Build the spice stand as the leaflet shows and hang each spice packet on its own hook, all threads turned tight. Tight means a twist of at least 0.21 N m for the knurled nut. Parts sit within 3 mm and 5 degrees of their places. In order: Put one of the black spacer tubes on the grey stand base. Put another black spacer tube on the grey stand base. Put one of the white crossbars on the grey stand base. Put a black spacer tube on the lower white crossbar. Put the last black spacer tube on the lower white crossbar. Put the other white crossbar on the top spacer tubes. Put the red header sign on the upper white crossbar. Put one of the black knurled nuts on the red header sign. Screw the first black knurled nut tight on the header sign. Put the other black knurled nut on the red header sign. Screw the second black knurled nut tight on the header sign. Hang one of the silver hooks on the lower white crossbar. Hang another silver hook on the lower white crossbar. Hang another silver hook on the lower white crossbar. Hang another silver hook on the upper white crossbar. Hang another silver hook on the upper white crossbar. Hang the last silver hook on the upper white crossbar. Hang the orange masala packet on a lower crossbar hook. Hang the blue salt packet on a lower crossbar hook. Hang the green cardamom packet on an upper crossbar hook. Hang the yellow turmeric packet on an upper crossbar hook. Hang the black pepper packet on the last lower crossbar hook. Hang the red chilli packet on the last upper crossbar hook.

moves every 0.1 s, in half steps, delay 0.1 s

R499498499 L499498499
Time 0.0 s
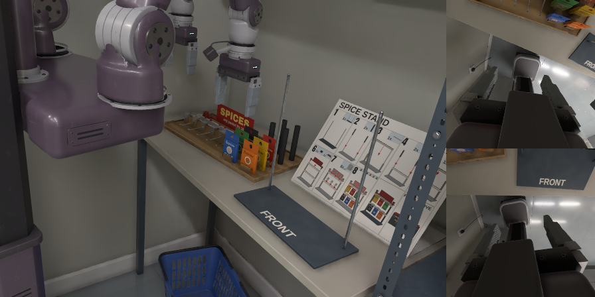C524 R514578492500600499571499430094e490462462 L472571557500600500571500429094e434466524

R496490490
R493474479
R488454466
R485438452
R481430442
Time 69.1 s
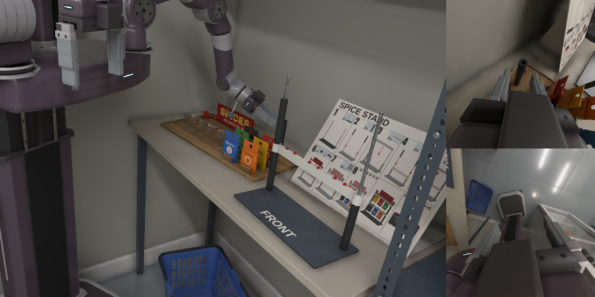C524 R447546422500600500452500412094e398448449 L560617588581550470466500406043e491526584

hold
hold
L500496500
L501496499
hold
hold
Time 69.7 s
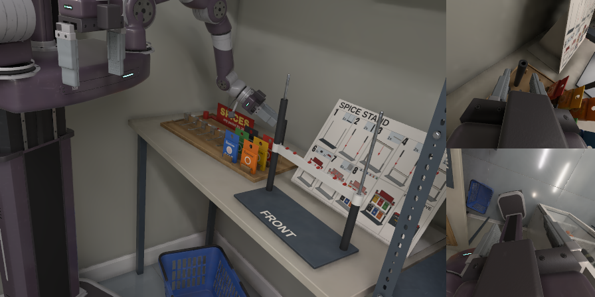C524 R447546422500600500452500412094e398448449 L560617588581550470466500406043e491526584

hold
L507506496
L518512490503502500500
L528518485
L535520484
L531518485
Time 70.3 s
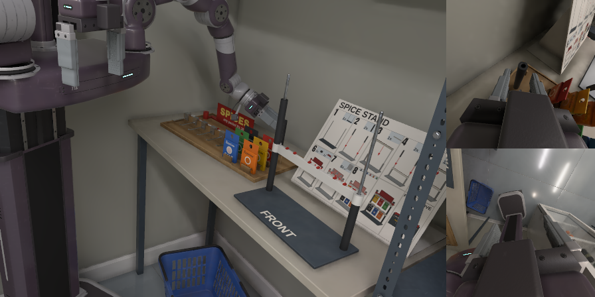C524 R447546422500600500452500412094e398448449 L565620586581550470465501406043e494531582

L521512490
L510504496
hold
hold
L499498499500500500460
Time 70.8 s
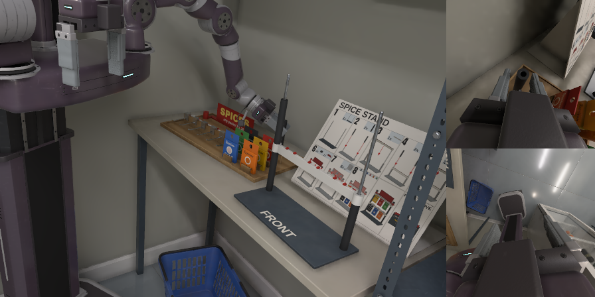C524 R447546422500600500452500412094e398448449 L570623585581550470465501406043e496534580

L499498499500500500460
L499498499501500499473
hold
L499498499500500500500
hold
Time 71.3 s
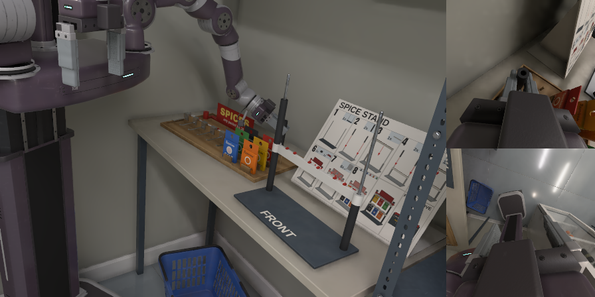C524 R447546422500600500452500412094e398448449 L570623585581550470465501406019e496534580

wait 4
L497498500
hold
hold
hold
L499474499
L499452499
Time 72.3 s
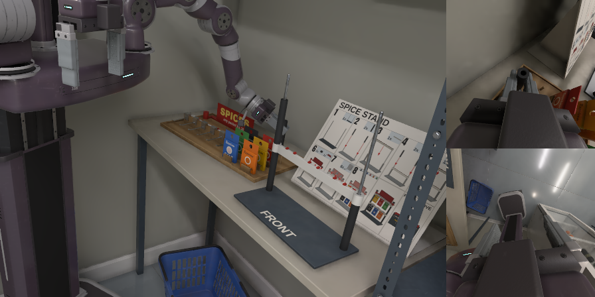C524 R447546422500600500452500412094e398448449 L570621585581550470465501406019e496532580

L499438496
L500432489500504500500
L504428467499510501500
L511426443497514500500
L514428425497518500500
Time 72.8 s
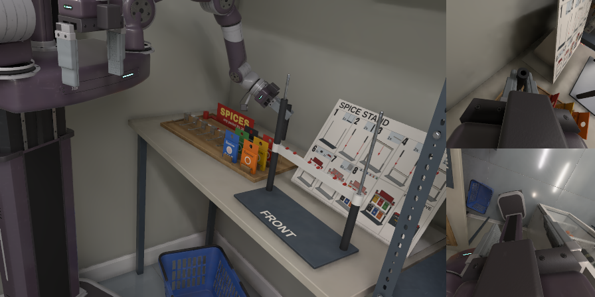C524 R447546422500600500452500412094e398448449 L571604578579551466460501408019e497515577

L517432413499520501500
L518436406499520501500
L518438404499518501500
L517438405499518501500
L516438406499518501500
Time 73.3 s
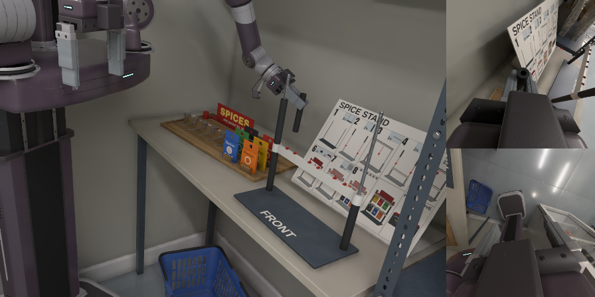C524 R447546422500600500452500412094e398448449 L576587554572552454446499416019e500500564

L514438405499516501500
L514440405500516500500
L514438405499516499500
L514438405497514500500
L513440406499514501500
